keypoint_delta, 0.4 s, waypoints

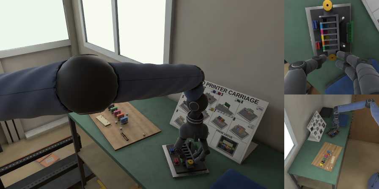R 197 652 665, 1 100 -1, 100 -1 0, 27, tips 0 -26 176, 15 24 178, -15 23 178. Base. Camera 736, 0 47 88, 100 1 0

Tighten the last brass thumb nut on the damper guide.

R501497497507500469493501533t500500500i500500500m500500500
